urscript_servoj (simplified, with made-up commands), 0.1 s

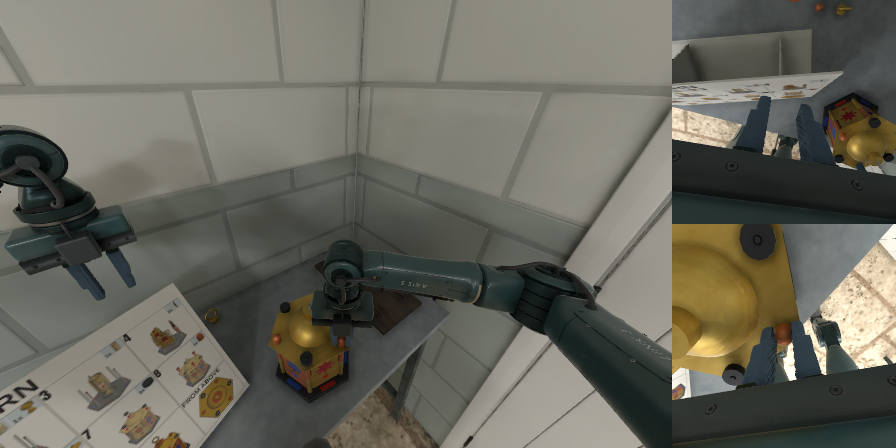R joints 70 22 -82 103 -108 94 85, 405 -37 156, 0 1 -100, -11 -99 -1, 17. L joints 114 69 -100 109 -78 99 -101, 411 335 336, 0 1 -100, 62 -78 0, 28. Torso joints 489. Base. Camera 118 -6 619, 85 -6 -53, -7 -100 0
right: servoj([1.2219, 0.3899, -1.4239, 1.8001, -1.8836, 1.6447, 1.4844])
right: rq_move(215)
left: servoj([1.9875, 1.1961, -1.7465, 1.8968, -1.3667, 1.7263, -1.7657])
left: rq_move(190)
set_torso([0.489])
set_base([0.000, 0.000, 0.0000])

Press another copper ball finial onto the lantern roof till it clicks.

right: servoj([1.2105, 0.3888, -1.4344, 1.7902, -1.8966, 1.6304, 1.4741])
right: rq_move(234)
left: servoj([1.9862, 1.1941, -1.7471, 1.8929, -1.3669, 1.7257, -1.7679])
set_base([0.000, 0.000, 0.0002])
